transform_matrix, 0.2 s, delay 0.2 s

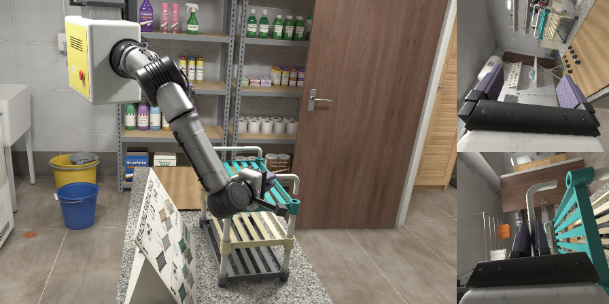R 187 -750 1141, 95 32 0, 0 0 -100, 12. L 488 225 1132, -26 -97 1, 0 -1 -100, 94. Base. Camera -472 -1487 1567, 55 77 -34, 83 -56 7
right matrix: 0.322 0.000 0.947 0.187 -0.947 -0.003 0.322 -0.750 0.003 -1.000 -0.001 1.141; gripper: 0.012
left matrix: -0.966 0.002 -0.258 0.488 0.258 -0.007 -0.966 0.225 -0.004 -1.000 0.006 1.132; gripper: 0.094
base: 0.000 0.000 0.000

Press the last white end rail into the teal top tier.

right matrix: 0.322 -0.001 0.947 0.189 -0.947 -0.005 0.322 -0.750 0.005 -1.000 -0.003 1.134; gripper: 0.000
left matrix: -0.966 0.002 -0.258 0.488 0.258 -0.007 -0.966 0.224 -0.003 -1.000 0.006 1.132
